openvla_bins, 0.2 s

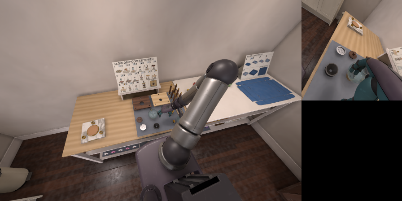R 121 131 871, -1 59 81, -100 -2 0, 68, tips 15 6 125, 24 88 125, 7 89 125, -10 40 66, -22 39 60. Base. Camera 919, 0 -60 -80

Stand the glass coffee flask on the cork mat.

166 123 131 126 131 135 181 128 128 128 128 128 128 128 128 128 128 128 128 128 128 128 128 128 128
